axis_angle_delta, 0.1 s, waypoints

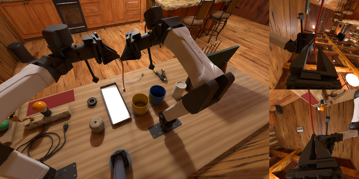R 326 -161 341, 35 87 -35, -93 35 -6, 3. L 332 -133 367, 6 -100 -4, 100 6 -2, 30. Camera -90 -32 641, 58 -27 -77, -41 -91 0

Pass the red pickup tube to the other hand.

right position: 0.0 0.0 0.0; rotation: 0.06 -0.05 -1.00 0.5; gripper: 0.0
left position: 0.0 0.0 0.0; rotation: 0.62 0.16 -0.77 0.9; gripper: 0.0
